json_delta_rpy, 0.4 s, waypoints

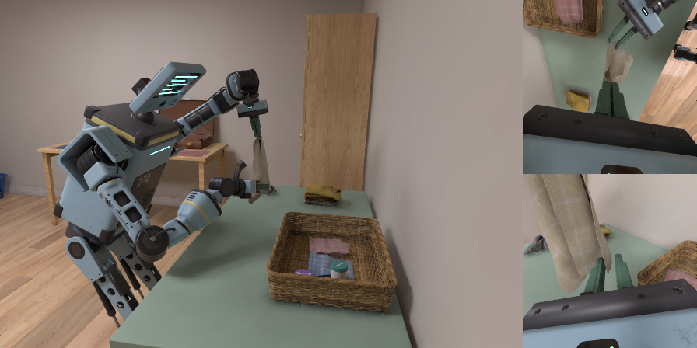R 563 53 201, 58 79 -18, 81 -55 20, 18. L 528 94 404, 19 8 -98, -98 7 -19, 2. Base. Camera 821 -1345 622, -18 95 -25, 98 19 1

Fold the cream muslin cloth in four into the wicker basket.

{"right": {"position": {"x": 0.0, "y": 1.5, "z": -0.1}, "rotation": {"roll": 0.0, "pitch": -0.5, "yaw": 0.0}, "grip": 0.11}, "left": {"position": {"x": 0.0, "y": 0.0, "z": 0.1}, "grip": 0.00}}
